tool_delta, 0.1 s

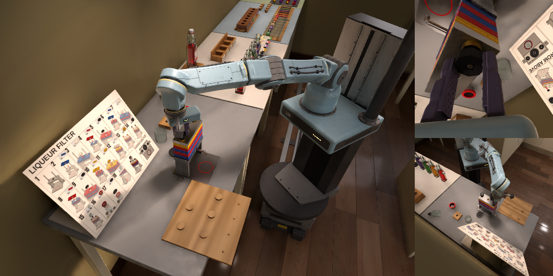R -91 627 676, 0 100 1, -92 1 -39, 27. Base. Camera 1689, 1 69 72, 100 -1 0

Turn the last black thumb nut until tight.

R495499500500500554492 B500500500
